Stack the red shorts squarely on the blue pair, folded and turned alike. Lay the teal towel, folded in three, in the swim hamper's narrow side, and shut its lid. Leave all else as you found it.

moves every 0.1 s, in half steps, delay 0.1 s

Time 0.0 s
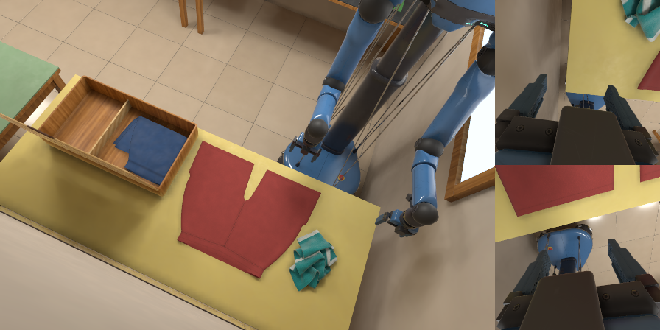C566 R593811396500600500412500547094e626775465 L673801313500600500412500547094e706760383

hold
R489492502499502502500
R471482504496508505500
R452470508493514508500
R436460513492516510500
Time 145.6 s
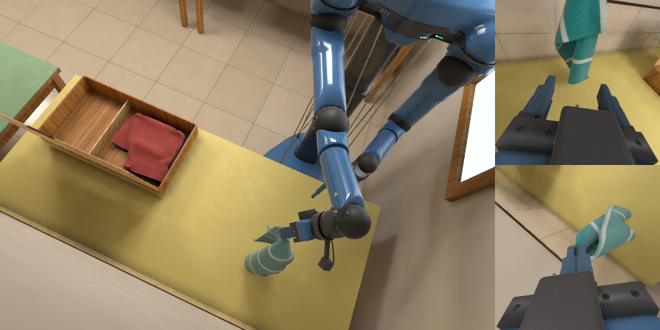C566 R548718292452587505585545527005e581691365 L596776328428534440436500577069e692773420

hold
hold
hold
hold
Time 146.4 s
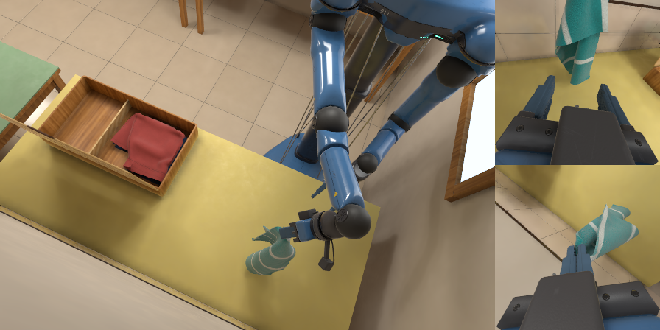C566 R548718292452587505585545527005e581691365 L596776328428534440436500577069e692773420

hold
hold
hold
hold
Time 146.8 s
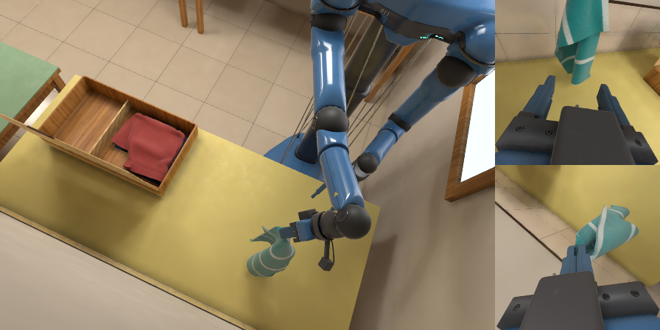C566 R548718292452587505585545527005e581691365 L596776328428534440436500577069e692773420

hold
hold
hold
hold
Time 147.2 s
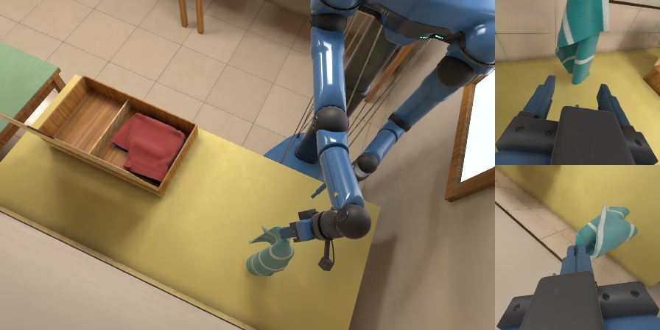C566 R548718292452587505585545527005e581691365 L596776328428534440436500577069e692773420

hold
hold
hold
hold
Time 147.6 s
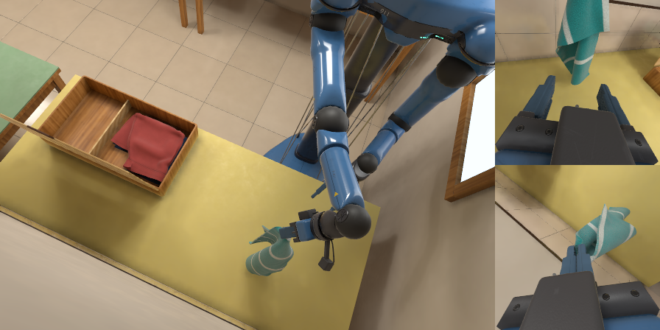C566 R548718292452587505585545527005e581691365 L596776328428534440436500577069e692773420

hold
hold
hold
hold
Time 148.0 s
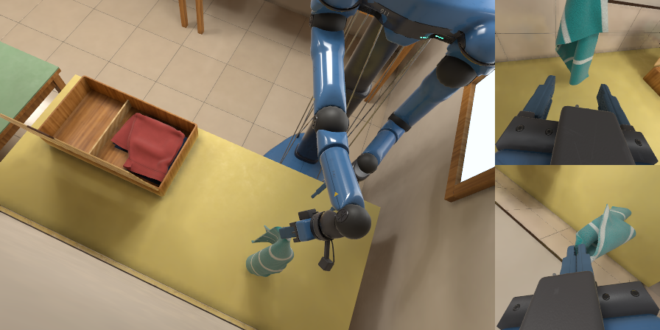C566 R548718292452587505585545527005e581691365 L596776328428534440436500577069e692773420

hold
hold
hold
hold
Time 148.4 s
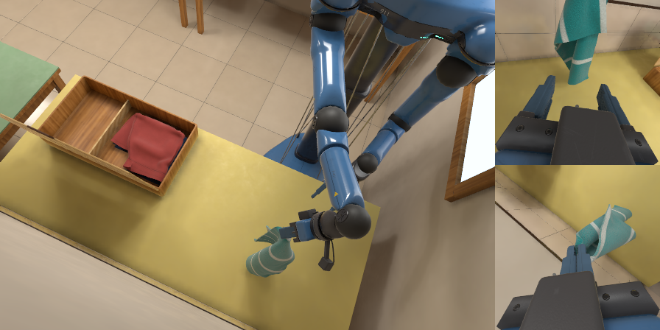C566 R548718292452587505585545527005e581691365 L596776328428534440436500577069e692773420

hold
hold
hold
hold
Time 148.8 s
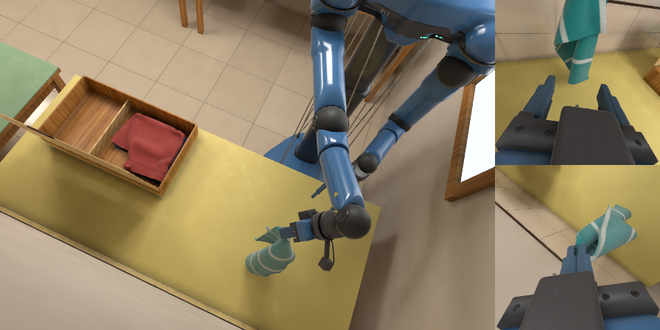C566 R548718292452587505585545527005e581691365 L596776328428534440436500577069e692773420

hold
hold
hold
hold
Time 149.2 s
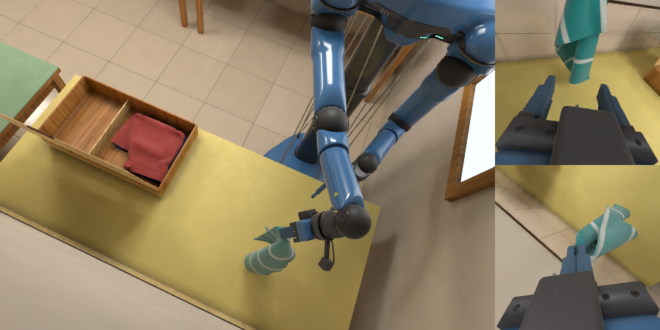C566 R548718292452587505585545527005e581691365 L596776328428534440436500577069e692773420

hold
hold
hold
hold
